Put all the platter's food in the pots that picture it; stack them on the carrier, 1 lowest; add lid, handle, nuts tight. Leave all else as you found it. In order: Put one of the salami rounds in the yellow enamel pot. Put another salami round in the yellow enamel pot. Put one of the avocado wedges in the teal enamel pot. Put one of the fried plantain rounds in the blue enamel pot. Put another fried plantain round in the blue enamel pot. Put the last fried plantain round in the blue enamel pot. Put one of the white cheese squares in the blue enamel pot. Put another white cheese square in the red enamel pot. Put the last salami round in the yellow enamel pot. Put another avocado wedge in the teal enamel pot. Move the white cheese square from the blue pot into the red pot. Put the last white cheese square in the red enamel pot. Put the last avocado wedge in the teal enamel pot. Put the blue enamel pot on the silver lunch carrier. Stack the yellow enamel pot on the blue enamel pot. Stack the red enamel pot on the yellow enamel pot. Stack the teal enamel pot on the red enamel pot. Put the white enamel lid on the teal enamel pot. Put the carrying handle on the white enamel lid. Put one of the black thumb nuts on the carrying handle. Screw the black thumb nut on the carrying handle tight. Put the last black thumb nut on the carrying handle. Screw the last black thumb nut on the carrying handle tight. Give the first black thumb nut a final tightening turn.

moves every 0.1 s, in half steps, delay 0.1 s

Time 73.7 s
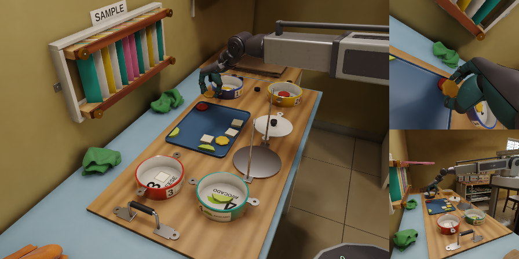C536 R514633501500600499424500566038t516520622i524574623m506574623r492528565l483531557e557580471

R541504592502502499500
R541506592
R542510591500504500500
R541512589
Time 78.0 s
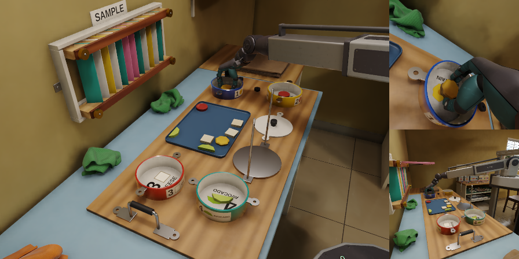C536 R531649538500600500427500568048t515516622i524579623m506579623r492531578l482532570e568594502

R496442490t500497500i500503500m500503500
R493444453500508500500
R490460416500516500500
R487476394500518500500
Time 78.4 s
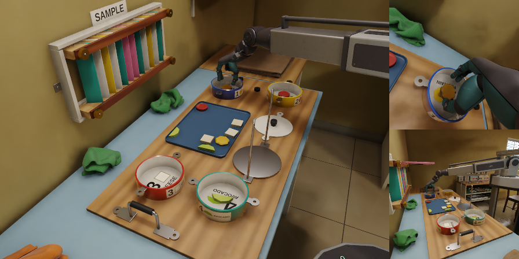C536 R530638528500600500431500572053t515514622i524582623m506582623r492531578l482532570e567584491

R486484390500518500500
R486490390500518500500
R486496390500520500500
R486500390499520498500
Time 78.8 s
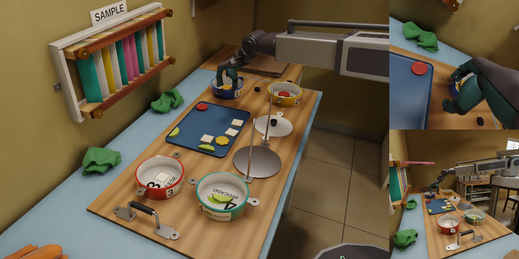C536 R527635505499600500442499581053t515513622i524582623m506582623r492531578l482532570e564582467

R486500390499518498500
R486502393499518498500
R486506393500518500500
R487510391500518500500
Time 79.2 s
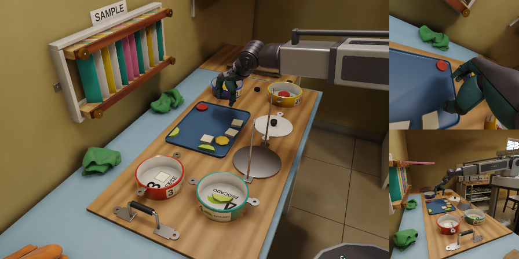C536 R525636481500600501454499589053t515513622i524582623m506582623r492531578l482532570e561582443

R487514391499520498500
R486518393497520500500
R485522396497518500500
R487522413500514500500
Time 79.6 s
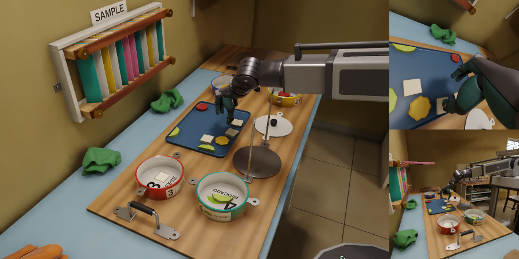C536 R522640458500600500467500594053t515513622i524582623m506582623r492531578l482532570e557585422

R490518434500512500500
R495512464
R498504489
hold
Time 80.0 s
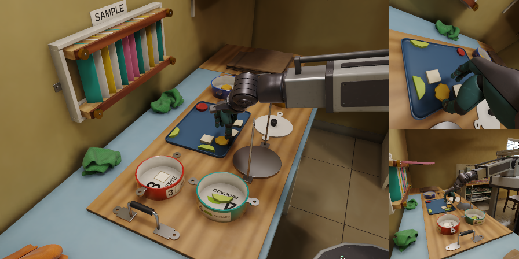C536 R521642448500600501472499596054t515513622i524582623m506582623r492531578l482532570e555587414

hold
hold
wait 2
R500502503
hold
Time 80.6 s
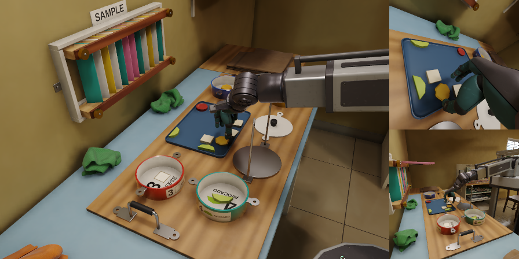C536 R521642449500600500472500596054t515513622i524582623m506582623r492531578l482532570e555587414

hold
R497500500
hold
R497510500500496500500t500499500
R496528501500490500500
R494538502500488500500
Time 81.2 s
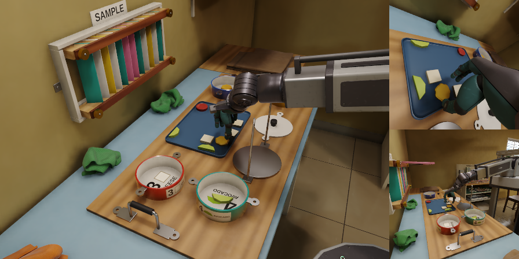C536 R521644449500600500470500595054t515513622i524582623m506582623r492531578l482532570e556589415

R496534501499490498500
R497526500
R497522500500498500500
R500518500
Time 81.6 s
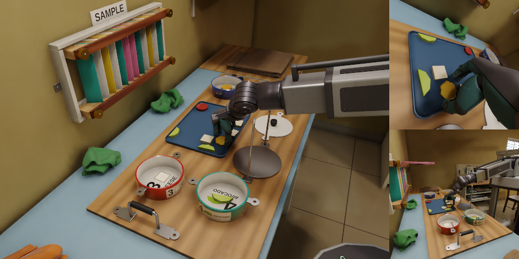C536 R520651449500600500465500593054t515513622i524582623m506582623r492531578l482532570e556594415

R500508500
Rt500502500i500502500m500498500
Rt500505500i500499500m500495500
hold
Rm500494500
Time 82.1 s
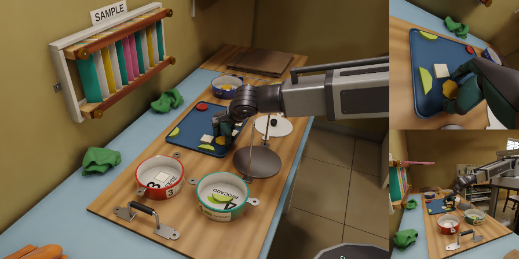C536 R520652449500600500464500593052t515514622i524582623m507580623r492531578l482532570e556595415

Rm500494500
Ri500499500m500494500
Rm500494500
Rt500503500i500499500m500494500
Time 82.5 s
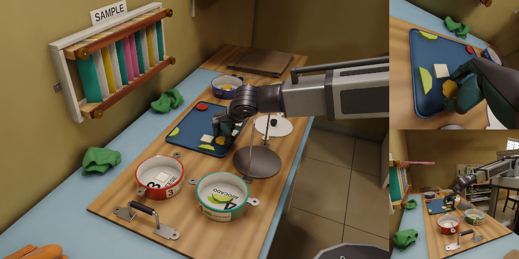C536 R520652449500600500464500593046t515516622i524581623m507574623r492531578l482532570e556595415

Rt500499500i500499500m500497500
Rm500499500
Ri500499500m500499499
Rt500502500i500503500m500497499
Rt500507499i500501500m500495499r500500498l501500499
Rt500510499i499499500m499493499r500499496l501499496
Rl502499496
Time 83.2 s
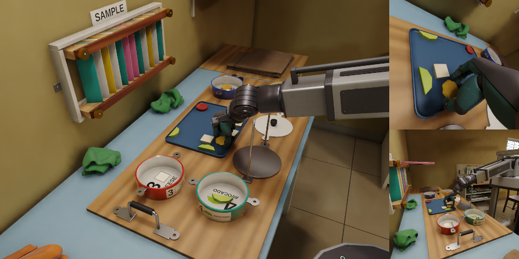C536 R520652449500600500464500593044t515517622i524581623m507573623r492531577l482532569e556595415

Ri500498500r500499496l502499496
Ri500498500r500499496l501499496
Rm500493498r500499496l501499496
Rr500499496l501499496
